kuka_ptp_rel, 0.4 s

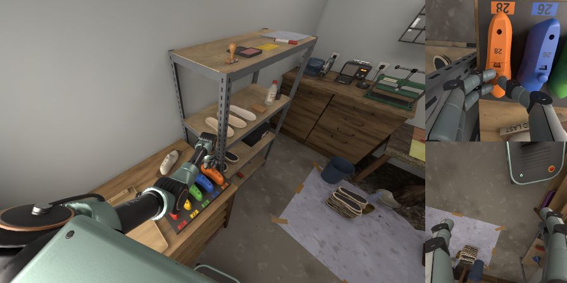R joints -45 8 131 0 -86 -76, 182 -281 937, 1 -10 -100, 15 98 -10, 126, tips 0 -75 146, 12 74 147, -12 74 147. L joints 35 -1 52 1 -82 -26, 610 215 939, 8 -4 -100, -89 44 -9, 3, tips 0 10 144, 12 -8 146, -12 -11 146. Torso joints 917. Base. Camera 127 28 1680, 65 24 -72, 35 -94 0

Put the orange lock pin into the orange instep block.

R: PTP_REL {A1 0.19, A2 -0.11, A3 -0.06, A4 -0.06, A5 -0.18, A6 -0.10}
L: PTP_REL {A1 0.66, A2 0.06, A3 -2.53, A4 0.08, A5 1.82, A6 -0.06}
L: GRIP(0.0)
